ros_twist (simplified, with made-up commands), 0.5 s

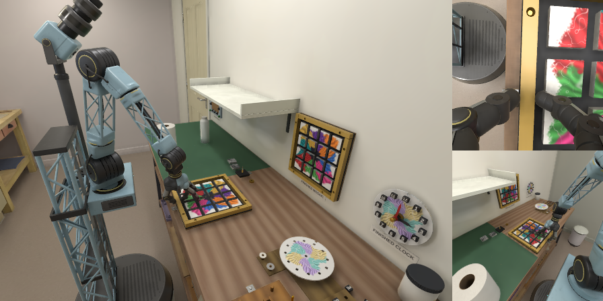R 371 -184 1013, 5 26 -96, 100 0 6, 18, tips 0 -22 176, 30 106 171, 0 20 178, -30 96 176. Base. Camera 213 -1168 1734, 36 84 -42, 92 -39 1

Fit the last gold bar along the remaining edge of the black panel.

twist: {linear: {x: 0.000, y: 0.000, z: 0.004}, angular: {x: 0.00, y: 0.02, z: 0.00}}
gripper: {position: 0.022}
thumb: {thumb_x: 0.000, thumb_y: -0.003, thumb_z: 0.000}
index: {index_x: 0.000, index_y: 0.000, index_z: -0.002}
middle: {middle_x: 0.000, middle_y: 0.003, middle_z: 0.000}
ring: {ring_x: 0.000, ring_y: 0.000, ring_z: 0.000}
cmd_vel: {linear: {x: 0.000, y: 0.000}, angular: {z: 0.000}}
